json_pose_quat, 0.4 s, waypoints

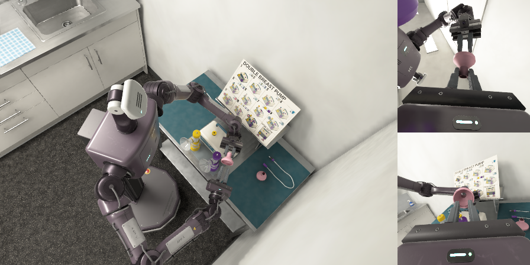R 471 75 330, 0 100 0, 97 0 -26, 20. L 472 161 325, 1 -82 57, 100 0 -1, 22. Base. Camera 396 -375 1553, -8 44 -90, 95 31 7
{"right": {"position": [0.471, 0.075, 0.330], "rotation": [0.560, -0.562, -0.431, -0.431], "gripper": 0.020}, "left": {"position": [0.472, 0.161, 0.325], "rotation": [0.627, 0.323, 0.330, -0.628], "gripper": 0.022}, "base": [0.000, 0.000, 0.000]}

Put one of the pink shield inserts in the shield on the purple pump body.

{"right": {"position": [0.472, 0.096, 0.333], "rotation": [0.564, -0.558, -0.431, -0.430]}, "left": {"position": [0.471, 0.160, 0.326], "gripper": 0.020}}
